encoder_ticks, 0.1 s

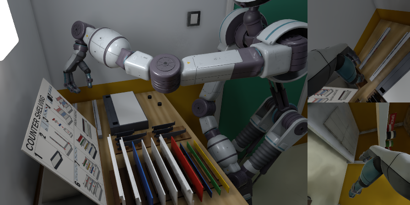R joints 50 0 -122 67 9 -109 108, 234 -2 364, -10 -67 -73, 98 -18 3, 119, tips 21 -14 152, 30 130 154, 6 130 154. L joints 108 3 -63 54 42 -103 28, 904 -22 1077, -31 35 -88, -94 3 34, 42, tips 21 -27 153, 30 -89 155, 6 -89 154. Torso joints 454. Base. Camera 678 1016 1534, -9 -87 -48, -99 12 -3
2617,2045,654,2807,2151,805,3282,119,21,-14,152,30,130,154,6,130,154,3277,2085,1334,2666,2529,875,2361,42,21,-27,153,30,-89,155,6,-89,154,454,0,0,2048

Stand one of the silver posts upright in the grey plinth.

2617,2045,654,2807,2151,805,3282,119,21,-14,152,30,130,154,6,130,155,3259,2055,1279,2667,2485,887,2431,42,22,-27,153,30,-90,155,6,-89,154,454,0,0,2048
